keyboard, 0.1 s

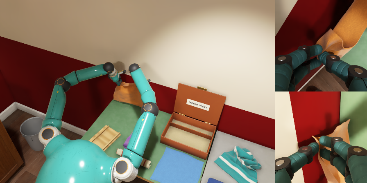R 36 1088 1298, 22 87 45, -37 50 -79, 0, tips 0 -11 147, 12 6 148, -12 4 147. L -127 1126 1369, 22 86 46, 23 41 -88, 0, tips 0 4 145, 12 -6 146, -12 -6 146. Base. Camera 1336, 0 66 75, 100 0 0

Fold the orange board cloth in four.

L> e4 j1
